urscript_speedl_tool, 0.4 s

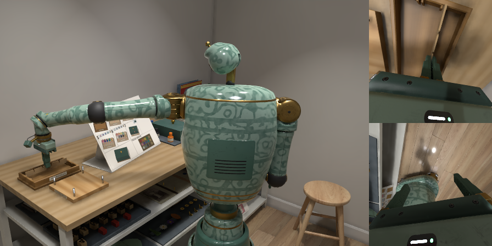R 430 917 1637, 0 100 0, 100 0 -6, 110. L -612 684 1377, 1 100 0, -78 0 62, 2. Base. Camera 1573, 1 32 95, 100 -2 0

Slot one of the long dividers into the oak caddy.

speedl(in_tool([0.000, 0.000, 0.000, 0.00, 0.00, 0.00]), a=5) # right
rq_move(0) # right
speedl(in_tool([-0.001, 0.000, 0.033, 0.00, 0.00, 0.00]), a=5) # left
rq_move(254) # left
set_base([0.000, 0.000, 0.000])
